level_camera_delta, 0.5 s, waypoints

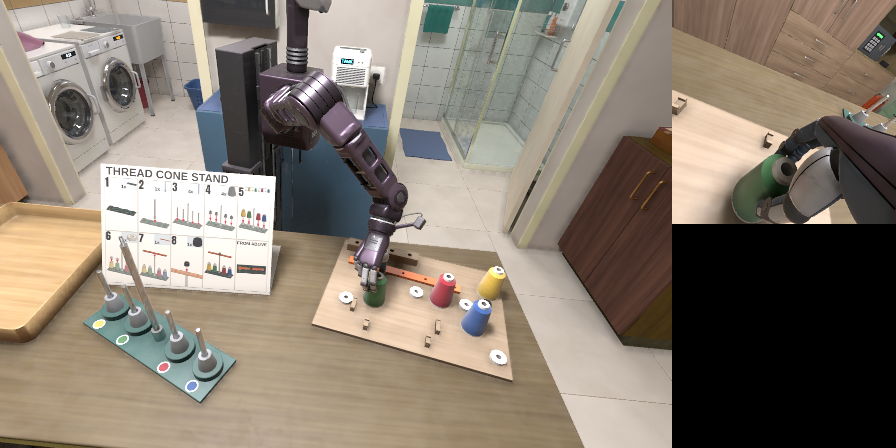R 137 593 557, 14 99 -9, -54 0 -84, 38, tips 13 10 105, 20 60 106, 6 61 106, -9 34 56, -18 33 50. Base. Camera 1516, 5 61 79, 100 -7 0

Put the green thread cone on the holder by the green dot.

R500483500500500500483t501517498i499494499m499491498r500500496l501500497
